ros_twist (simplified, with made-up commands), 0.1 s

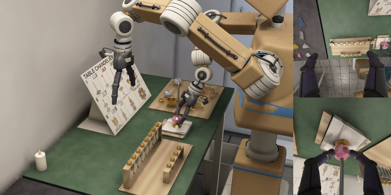R 380 -87 45, 39 23 -89, -51 86 0, 37, tips 0 -28 146, 0 26 146. L 461 278 334, 0 0 -100, 0 -100 0, 126, tips 0 75 146, 0 -74 147. Base. Camera -74 1383 934, 34 -82 -45, -93 -38 0

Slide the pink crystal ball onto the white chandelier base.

right_twist: {linear: {x: 0.000, y: 0.000, z: 0.000}, angular: {x: 0.00, y: 0.00, z: 0.00}}
right_gripper: {position: 0.039}
right_thumb: {thumb_x: 0.000, thumb_y: -0.042, thumb_z: 0.005}
right_index: {index_x: 0.000, index_y: 0.057, index_z: 0.011}
left_twist: {linear: {x: -0.003, y: -0.001, z: 0.001}, angular: {x: 0.00, y: 0.00, z: 0.00}}
left_gripper: {position: 0.126}
left_thumb: {thumb_x: 0.000, thumb_y: 0.000, thumb_z: 0.000}
left_index: {index_x: 0.000, index_y: 0.000, index_z: 0.000}
cmd_vel: {linear: {x: 0.000, y: 0.000}, angular: {z: 0.00}}
